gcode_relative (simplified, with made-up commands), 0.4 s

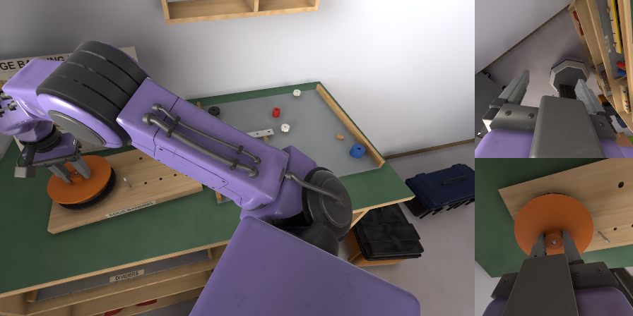R 625 -174 891, 0 0 -100, -71 -71 0, 35. L 428 277 950, 0 0 -100, 0 -100 0, 94. Base. Head -62 51. Camera 86 -68 1384, 30 -56 -77, -88 -47 0

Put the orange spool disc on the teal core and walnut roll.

T1 G91 G1 X0.2 Y0.2 Z-7.0 A0.0 B0.0 C0.0 S25.3
